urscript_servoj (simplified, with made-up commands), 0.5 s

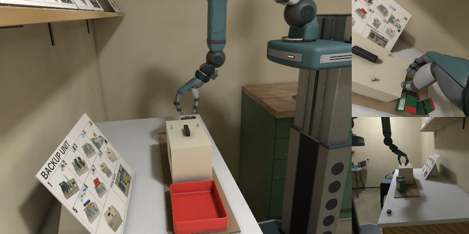R joints 9 48 131 -36 12, 502 -49 209, 5 12 -99, 95 -32 1, 31, tips 15 24 125, 21 69 126, 4 70 125. Torso joints 952. Camera 785 1007 587, -20 -92 -35, -97 23 -5
servoj([0.1586, 0.8334, 2.2805, -0.6369, 0.2093])
rq_move(172)
set_thumb([0.015, 0.024, 0.125])
set_index([0.021, 0.069, 0.126])
set_middle([0.004, 0.070, 0.125])
set_torso([0.952])

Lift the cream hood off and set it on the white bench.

servoj([-0.0708, 0.8008, 2.1929, -0.5216, 0.2776])
rq_move(173)
